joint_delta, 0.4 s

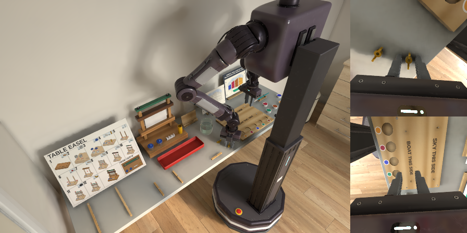R joints 73 13 -131 119 -57 -35 -79, 193 -73 932, 0 -2 -100, 100 0 0, 28. L joints 35 37 -126 97 -15 -47 72, 112 158 772, 0 0 -100, -85 -53 0, 29. Torso joints 943. Base. Camera -463 873 1797, 64 -39 -66, -57 -82 -7

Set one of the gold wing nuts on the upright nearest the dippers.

L501501499499501503499471 B500500500
